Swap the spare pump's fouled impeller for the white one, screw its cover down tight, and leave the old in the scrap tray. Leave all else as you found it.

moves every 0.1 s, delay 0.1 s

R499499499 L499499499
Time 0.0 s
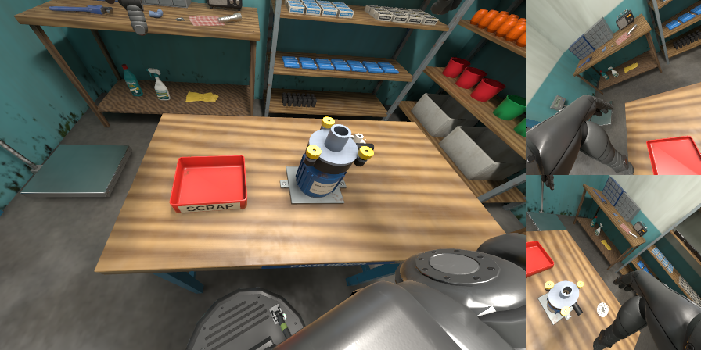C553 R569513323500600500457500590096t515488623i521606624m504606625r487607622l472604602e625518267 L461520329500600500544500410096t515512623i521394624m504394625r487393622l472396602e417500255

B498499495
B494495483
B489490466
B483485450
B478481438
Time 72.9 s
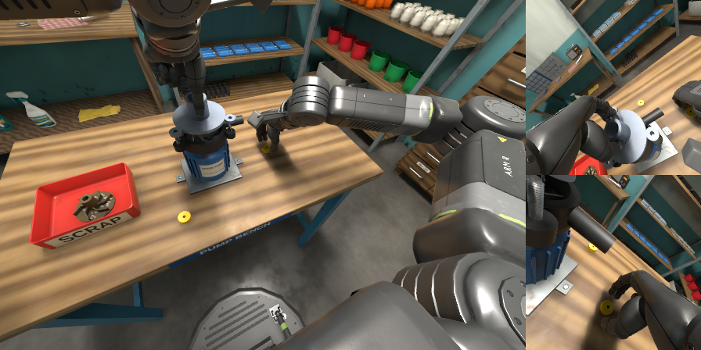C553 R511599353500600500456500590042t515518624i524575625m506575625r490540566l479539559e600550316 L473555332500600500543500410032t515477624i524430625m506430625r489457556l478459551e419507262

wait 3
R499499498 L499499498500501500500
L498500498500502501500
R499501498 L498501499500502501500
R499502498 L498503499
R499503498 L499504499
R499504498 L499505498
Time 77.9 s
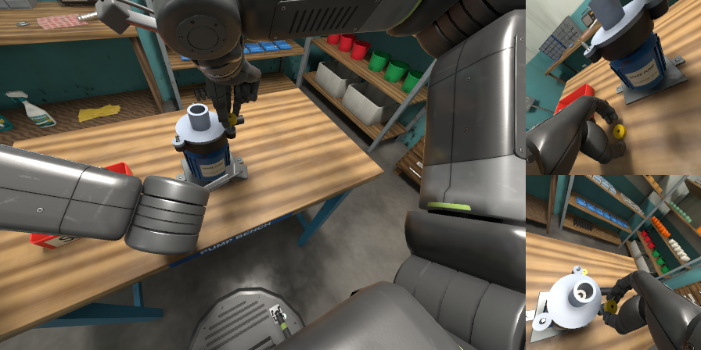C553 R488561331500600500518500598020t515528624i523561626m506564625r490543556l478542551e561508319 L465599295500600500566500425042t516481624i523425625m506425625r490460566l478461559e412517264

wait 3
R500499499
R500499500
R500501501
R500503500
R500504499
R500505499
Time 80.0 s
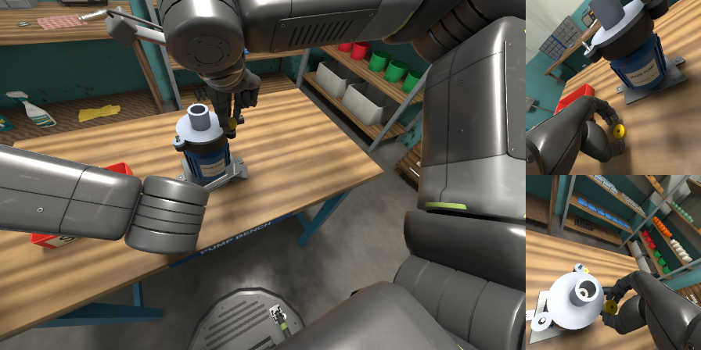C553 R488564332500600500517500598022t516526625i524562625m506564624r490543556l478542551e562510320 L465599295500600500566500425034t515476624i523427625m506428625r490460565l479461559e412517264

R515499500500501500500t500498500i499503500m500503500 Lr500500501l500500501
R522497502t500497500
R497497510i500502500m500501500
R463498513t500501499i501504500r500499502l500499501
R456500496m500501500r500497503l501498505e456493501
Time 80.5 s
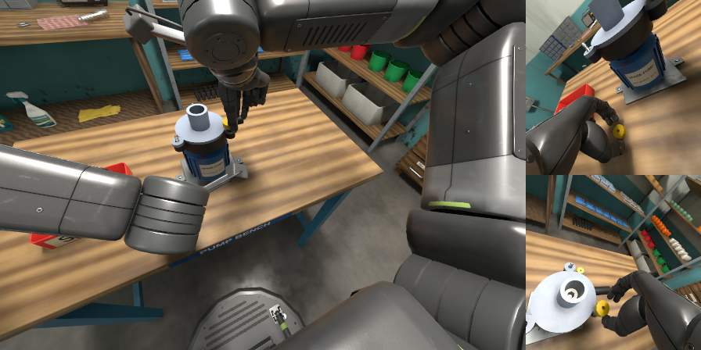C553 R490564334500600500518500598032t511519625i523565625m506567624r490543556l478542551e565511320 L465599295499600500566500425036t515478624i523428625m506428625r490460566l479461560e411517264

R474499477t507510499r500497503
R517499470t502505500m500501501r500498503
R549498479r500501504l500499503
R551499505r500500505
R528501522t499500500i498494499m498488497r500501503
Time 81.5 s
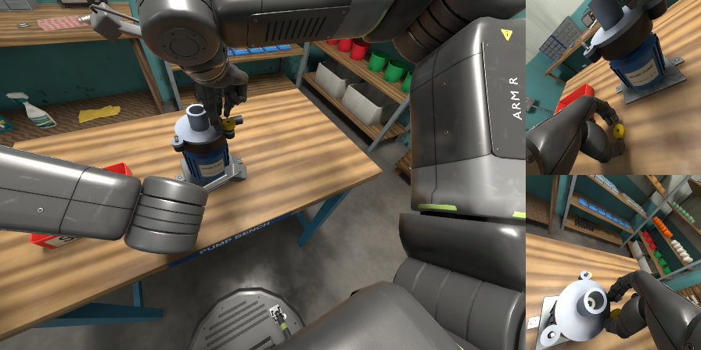C553 R482564333500600500518500598031t512522624i524568625m506568625r490540565l479539559e556511321 L465599295500600500566500425036t515478624i523428625m506428625r490460566l479461560e412517264

R550498480t502502500
R551499505
R528500522t499499500m498489498
R483499527t499499500i498495499m500498500
R451500518i499499500e454497505
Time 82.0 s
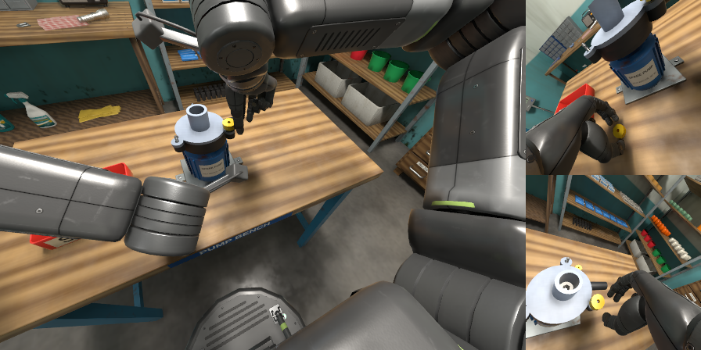C553 R495564333499600500518500598028t516526624i524569625m506568625r490540566l479539560e568512320 L465599295499600500566500425036t515478624i523428625m506428625r490460566l479461560e411517264

R451500492m500501500e452492501
R472499474t516507501e473491497
R517500470t508507500e513493495
R550498481t501502500e546490489 L503498499
R551498505e549496491
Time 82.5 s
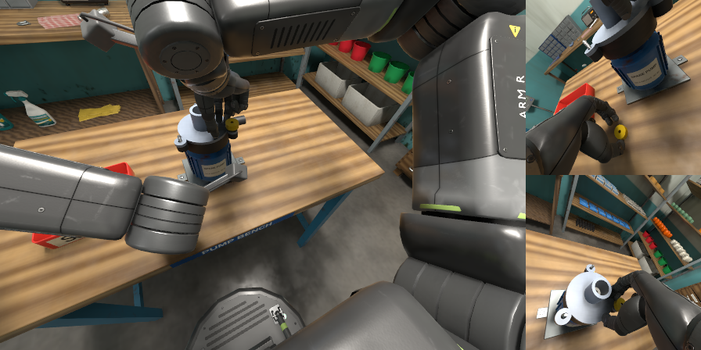C553 R486564328500600501518499598033t517525625i523568625m509578627r490540566l479539560e557509320 L466599295500600500566500425036t515478624i523428625m506428625r490460566l479461560e413517264

R528500521i499495499m498489498e528503497
R483499527i500495499m500497500
R451500518i500499500m500499500
R450500493m500501500
R472498473t515507501
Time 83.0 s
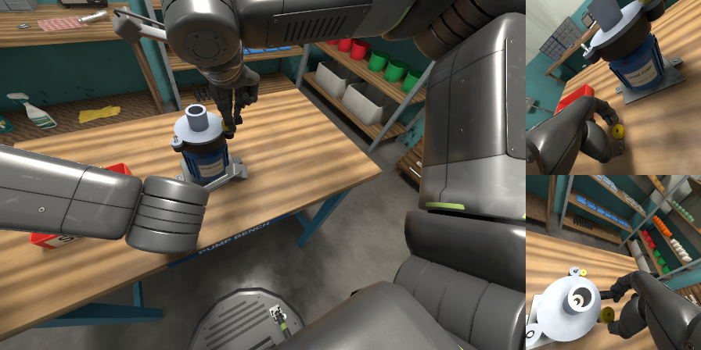C553 R485565336500600499518501598038t503515624i524568625m506567625r490540566l479539560e560509320 L465599295499600500566500425036t515478624i523428625m506428625r490460566l479461560e411517264

R517500470t508507499e513494495
R550498480t501502500e546498494
R551499505
R529500522m498489497
R484499528i499495499m500497500
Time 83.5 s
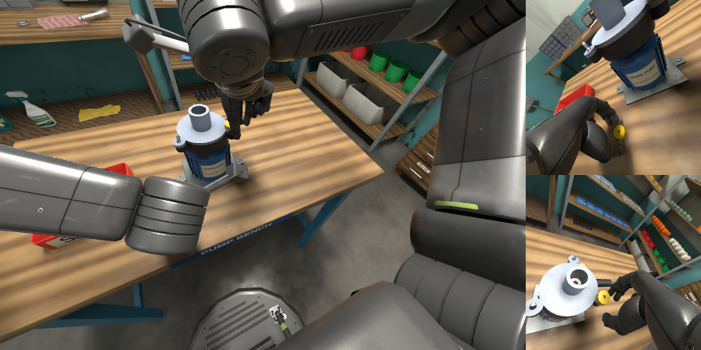C553 R495564330499600500518500598029t515525625i524570626m506569625r490540566l479539560e567508317 L465599295500600500566500425036t515478624i523428625m506428625r490460566l479461560e412517264

R451500518m500499500
R450500492m500501501
R471498473t517506501m500501500e472490496
R516499469t510508499e513492494
R550498480t502502500e546498494
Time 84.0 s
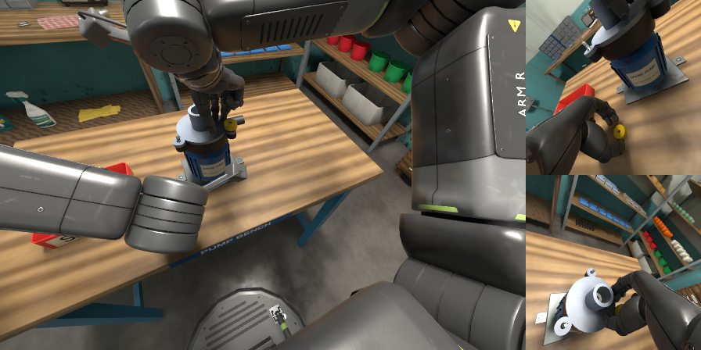C553 R482565330500600500518500598028t515525625i524568625m506568625r490540566l479539560e555508319 L465599295500600500566500425036t515478624i523428625m506428625r490460566l479461560e413517264

R550499504t499500500
R528500522m498488497
R485499526
R455500517m500499500
R454500493
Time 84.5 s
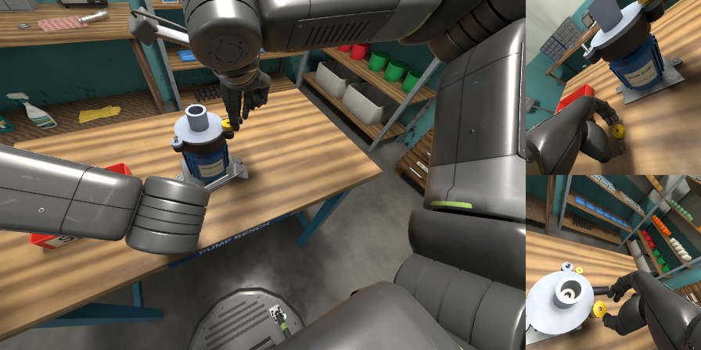C553 R490565335500600500518500598029t508524624i524568625m506567625r490540566l479539560e565510319 L465599295499600500566501425036t515478624i523428625m506428625r490460566l479461560e411517264

R474499475t516504501e475491496
R513499473t513508500m500501500e512493495 L498500500
R544498482t503502500e541499495 L501500500
R547499504t499500500m499497499e544507499 L503501500
R529500520i499499500m497488497e526510502 L505503499
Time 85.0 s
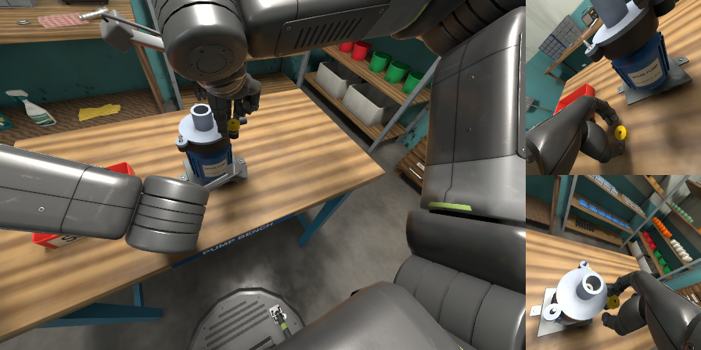C553 R491564328499600501517499598034t517526624i526575626m507574627r490540566l479539560e563507318 L466600295500600500566500425036t515478624i523428625m506428625r490460566l479461560e414517263

R488499525i498495499m499496499e488505505 L503505499
R456500517m500499500e458500506 L498508500
R455500493m500501501e456495502 L496507500500500499500
R471498476501496501500t515504501e477493498 L497505500
R502500482501476500500t514508500e525504500
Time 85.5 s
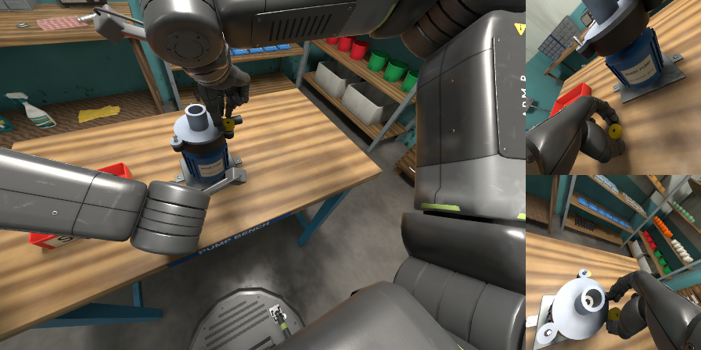C553 R482565331500600500516500599030t513523624i523568625m506568626r490540566l479539560e555508319 L465603295500600500566500425036t515478624i523428625m506428625r490460566l479461560e412520265

R524499496500457501500t503502500e563524504
R526499504500464501500e558529506
R514499503500483501500t498500500e528516502
Rt499500500e505504501 L499499499
hold
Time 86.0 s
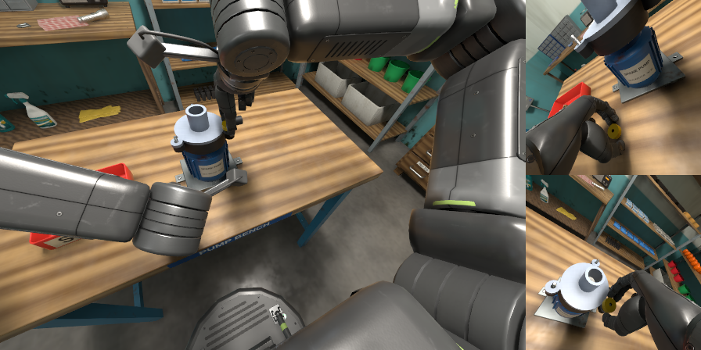C553 R488565331499600500475500597028t515525624i523568625m506568626r490540566l479539560e572515320 L465603296500600500566500424036t515478624i523428625m506428625r490460566l479461560e412520265

hold
hold
hold
R501499499
R501499499 L501499499
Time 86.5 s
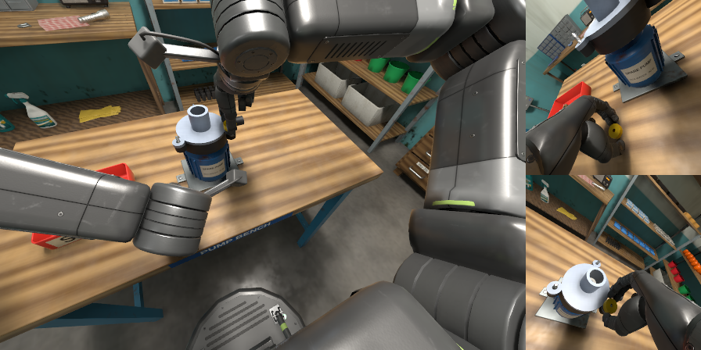C553 R488565331500600500475500597028t515525624i523568625m506568626r490540566l479539560e573516321 L465603296500600500566500424036t515478624i523428625m506428625r490460566l479461560e412520266

R501499499
hold
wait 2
R498499498t500504500i500496500m500494499
R498499498500502500500
R498499498500503499500t500504500i500496500m500494500
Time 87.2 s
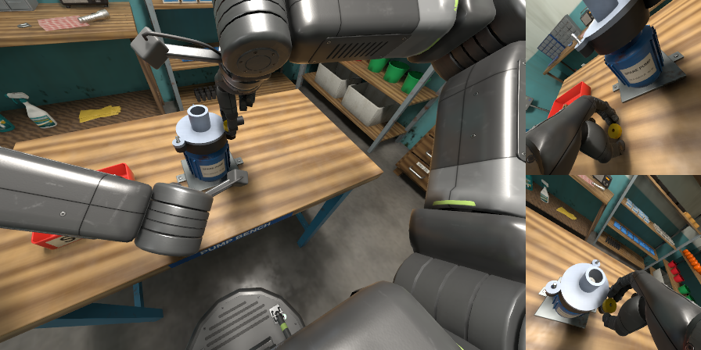C553 R488565331500600500475500597024t515527624i523566625m506565625r490540566l479539560e573516321 L466603296500600500566500424036t515478624i523428625m506428625r490460566l479461560e413520266

R499499498500505499500t500501500i500501500m500499500
R499499498501510500500t501510498i500496499m500496498r500500499l500500499
R499499498501516500500t502519494i499492498m500491496r500500497l500500497
R499499499500523500500t503525491i498488496m499488494l501500497
R499499499500529500500r500500497e472488498
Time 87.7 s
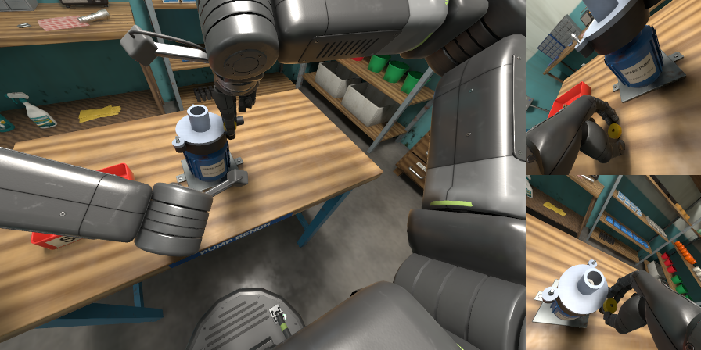C553 R488565331500600500489500599020t514529624i524564625m506564625r490540565l479539558e569514321 L465603296500600500566500425036t515478624i523428625m506428625r490460566l479461560e413520266

R499499500500533500500t505524491i498488496m499486494r500500497l501501498e470481493
R500499500500533500500t508524492l500500498e469476488
R501498499500534500500t511524491i499490497r500500497l500500498e470473484
R501499498500490500500t513525491r500500497l500500498e509509505
hold
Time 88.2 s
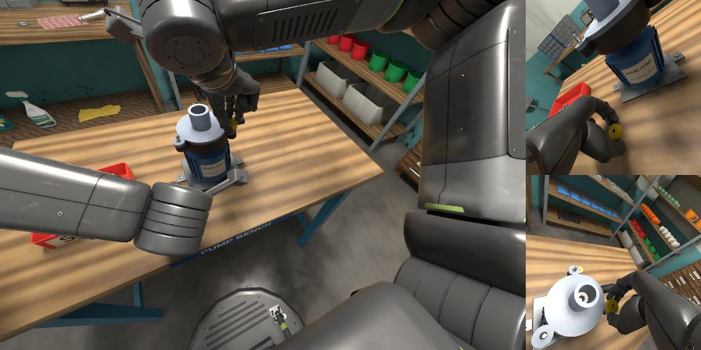C553 R488565331499600500539500592017t508530623i524561624m506564625r490540560l479540555e556504317 L466603295500600500566500425036t515478624i523428625m506428625r490460566l479461560e413520266

Rt514524492m500484494r500501498l500501498
hold
hold
R499499499500499500500t505514496i498494498m499492497 Lt500496500i500505500m500505500
Rt500501500i500499500m499499500l500500501 L500500499500499500500
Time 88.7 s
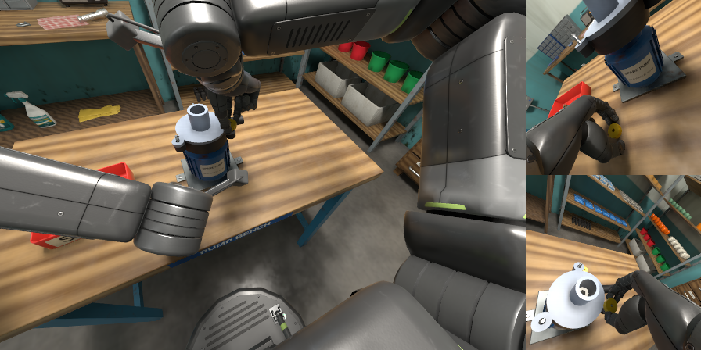C553 R488565331500600500521500598018t513530624i525562625m507564625r491541557l479541552e561509320 L466603295500600500566500424036t515478624i523428625m506428625r490460566l479461560e413520266

Rt500499500i500501500m499501500r500500501 Lt500496500i500505500m500505500
R499496499500501500500t501499500i500502500m500501500 L500499499500500500500t500496500i500505500m500505500
R499482500t501499500i500502500m500502500 Li500505500m500505500
R498468502501499500500t501498500i500503500m500502500 L499498499500500500500t500497500i500506500m500505500
R496471507501489500500t501493499i500508500m500508499r500500502l500500501 Lt500501500i500506500m500500499
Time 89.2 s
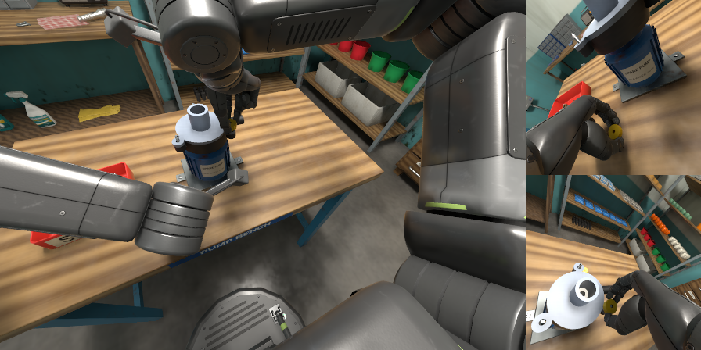C553 R488563331500600500521500598023t512527624i525564625m506565626r491541558l478541553e561508319 L466603295500600500566500425023t515473624i523436626m506435626r490460566l479461560e413520266

R494485512500477500500t502491500i499509501m500509500r500499504l500500503 L500499499i500506500
R494499517500469500500i499508500m500507500r500499504e524515505 Lt500496499i500502499m500503499
R494505519500465500500r500500504l501499504e527520506 Lt501488498i499503499m500506499r500500498l500500498
R493509519500464500500r499501503e526523507 Lr500500497l501500497
R492510519500463500500r500500502l501499503e523527508 L500497498t501490498i499503499r500500497
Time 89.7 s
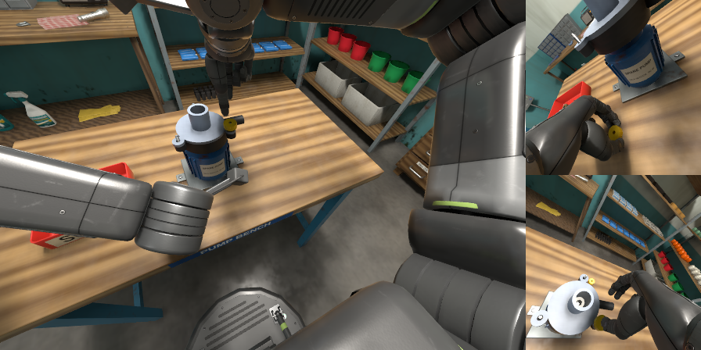C553 R486556338500600500484500599041t514518624i524575625m506575625r491540563l478540556e569511319 L466603295500600499566500425020t515474624i524440626m506437625r490460566l478461559e413520266

R492510520501464501500r500500502e519526507 L499484498500501500500t501490498i499504498m500506498r500500497l501499497
R492511520501464501500 L499469499t501489497i499506497r500500497
R492511520501464501500 L499453501r500500497l500500498
R492512520500463500500 L500449503i500505498r500500497l500500498
R492511520500464500500 L499447509500498500500l500500498
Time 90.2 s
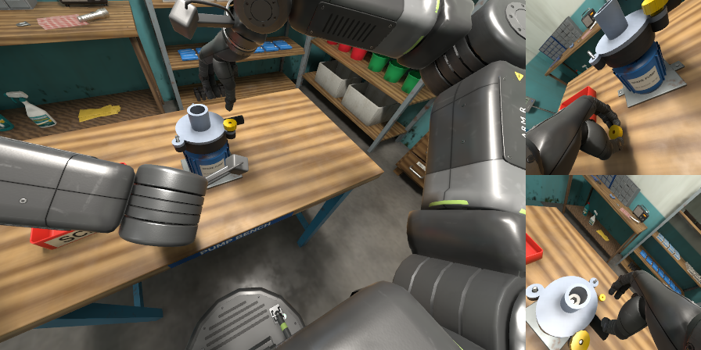C553 R482562348500600500429500571042t514518624i524575625m506575625r490540566l479539559e577524323 L466593296500600500565500424019t516473624i523440625m506437626r490460561l479460555e411514261

R491511521500463500500 L498448515500495500500r500499497l500499498e502479485
R491511519501463500500 L498451522500490500500m500507497l500499498e510480491
R492512518501463500500 L498454528501485500500i499504499e517482497
R494511515501463500500 L498458533501483500500r500499499l500499499
R495512514501463500500 L497462535500483500500
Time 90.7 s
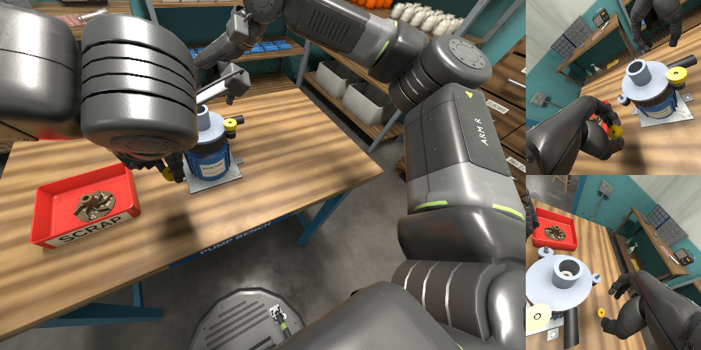C553 R477569359500600500401500511042t514518624i524575625m506575625r490540566l479539559e569537329 L465567306500600500576500435019t516473624i524440625m507437625r490459557l478459552e416503256

R495512511501463500500 L497472531500485500500
R494514511501465500500e461511505 L497484525501487500500t500488497i499505499r499499499
R494522513500475500500e464511503 L498500515501492500500t500487497m499507497
R493534515500485500500e469515502 L499510507i499506498
R495546513 L499511501t501486496m499508497r500499499
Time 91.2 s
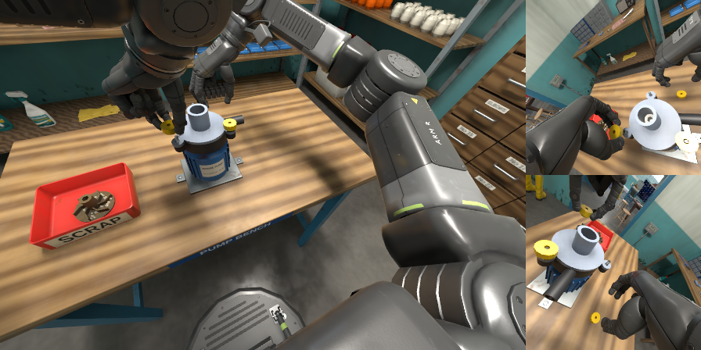C553 R475576365500600500408500461042t514518624i524575625m506575625r490540566l479539559e555542331 L464558318500600500588500452019t516473624i524440625m506437625r490458556l478458551e423502259

R497550508501498500500
R499544504 L500500499
R499532500
R499517499 Lt501485496
Li498506498
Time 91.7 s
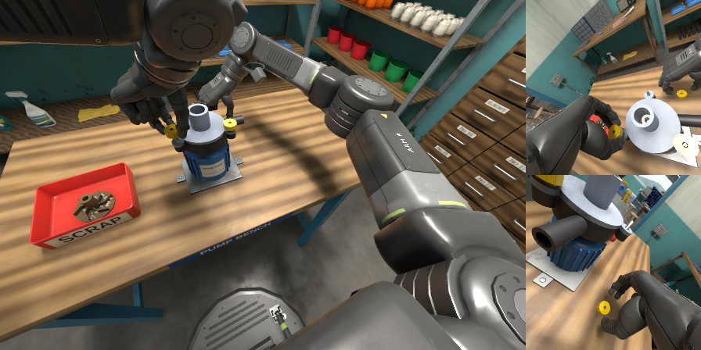C553 R474597369500600500410500456042t514518624i524575625m506575625r490540566l479539559e550553331 L464561319500600500588500452019t516472624i524440625m506437625r490457556l478458551e423503260

R500499499 Lm500509496
hold
hold
hold
hold
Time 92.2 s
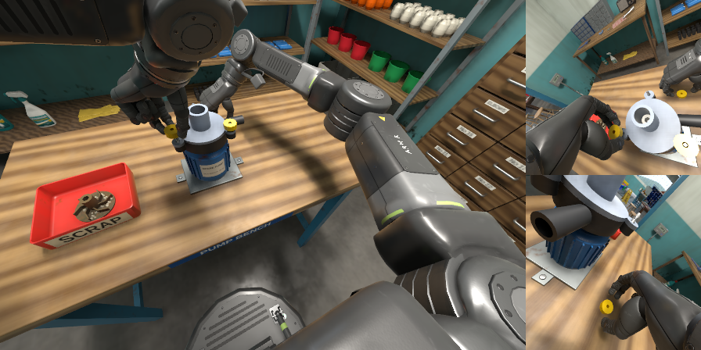C553 R474599369500600500410500456042t514518624i524575625m506575625r490540566l479539559e551554331 L464561319500600500588500452019t516472624i523440625m506437625r490457556l478458551e423503260

R498498498 L499499498
hold
L498499498
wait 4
Lt500484496
hold
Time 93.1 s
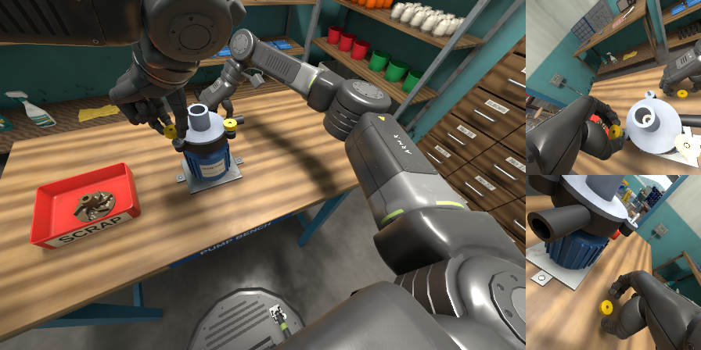C553 R473599369500600500410500456042t514518624i524575625m506575625r490540566l479539559e550554331 L464561319500600500588500452019t516472624i523440625m506437625r490457556l478458551e422503260

hold
L501499499
L502500501
L503501502
L502503501
